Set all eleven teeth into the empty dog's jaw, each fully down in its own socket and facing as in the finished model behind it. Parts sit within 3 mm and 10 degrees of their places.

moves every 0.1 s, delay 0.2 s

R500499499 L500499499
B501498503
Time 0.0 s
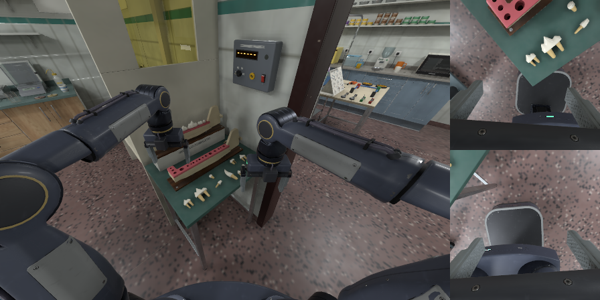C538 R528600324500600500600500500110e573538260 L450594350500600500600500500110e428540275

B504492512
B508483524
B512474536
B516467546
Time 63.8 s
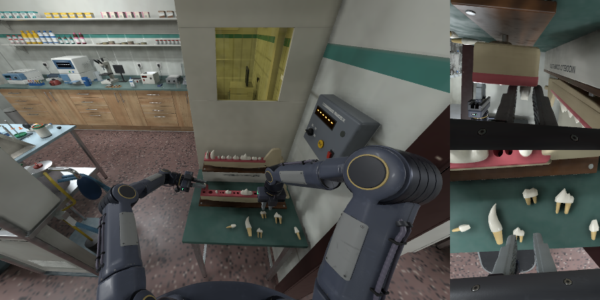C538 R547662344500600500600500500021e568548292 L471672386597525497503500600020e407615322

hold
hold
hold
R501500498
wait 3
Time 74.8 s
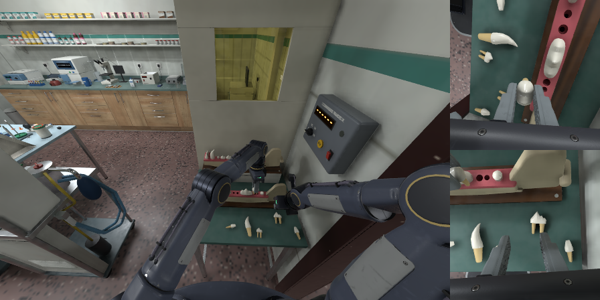C538 R563656342499593536600501501039e571540272 L538659368503598483495517598021e490588316

L507514510511506501500
L504518506507504501500
L501513502
L500504500502500500500
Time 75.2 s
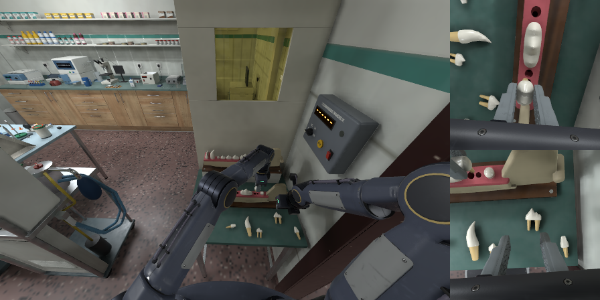C538 R564656342500594534600500500039e571540272 L541665373500600498503502600021e494588314

hold
hold
L498504499
L497510499
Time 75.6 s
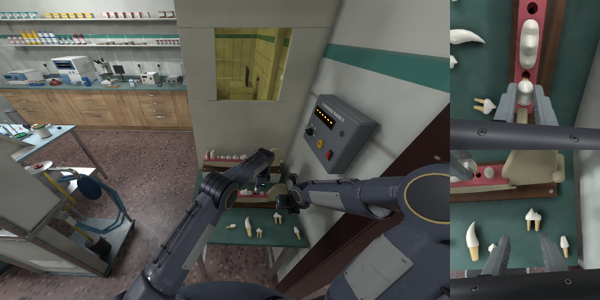C538 R564656342500594534600500500039e571540272 L542666373500600500503500600021e494588313

L497515499
L498515499
L499513499
L499509499500500500515
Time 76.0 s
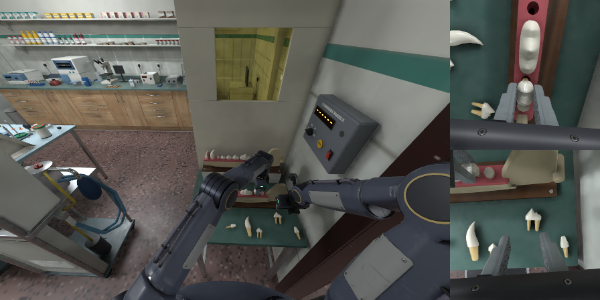C538 R564656342500594534600500500039e571540272 L541672373500600500503500600021e494590314

L499504499500500500507
hold
hold
hold
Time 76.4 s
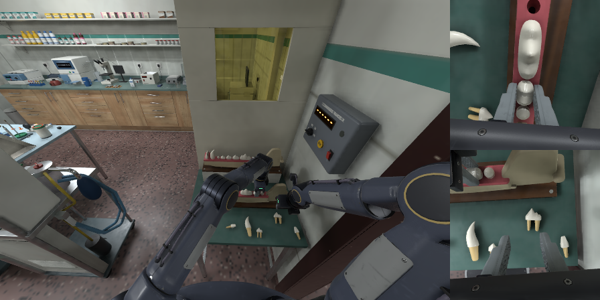C538 R564656342500594534600500500039e571540272 L541674373500600500503500600022e494592314

hold
hold
hold
R506507495498500498478 L499488499
R512516490495499497500 L498476498
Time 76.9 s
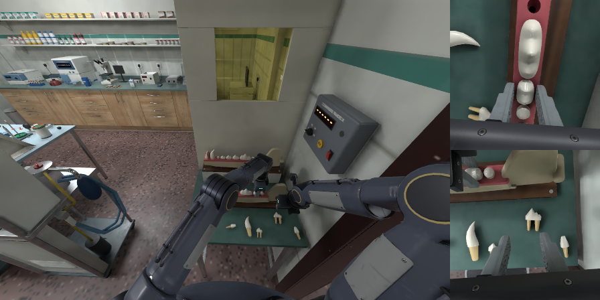C538 R564656342500594534600500500039e571540272 L541674373500600500503500600028e494592314

R519526485491498495500 L496469494497497500500
R524532483489498494500 L493470489493494500505
R527536481488498493500 L490474484489491499500
R527535481489497493500 L489479481487490499500
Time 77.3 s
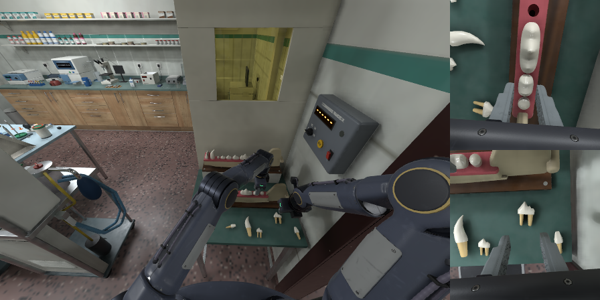C538 R570664338504597526600495502039e571543281 L540665372500600497501503600028e493587314

R527534480489497493500 L487481479485489499500
R526532481489498493500 L487481479485489499500
R521526485491499494500 L487480479485488499500
R514518489493499496500 L488481478485488499500
